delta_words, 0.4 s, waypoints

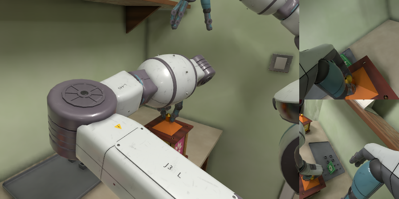R 174 14 875, 0 100 0, -100 0 -5, 119, tips 21 -14 152, 30 130 154, 6 130 155. L 93 372 757, 0 100 2, 80 1 -60, 7, tips 22 -38 153, 24 -75 155, 9 -56 78. Base. Camera 1411, 2 37 93, 100 -4 0

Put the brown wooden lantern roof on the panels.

R right 0t500500500i500500500 L down 8 tipaway 0 close 7t503487496i502512496m500500500
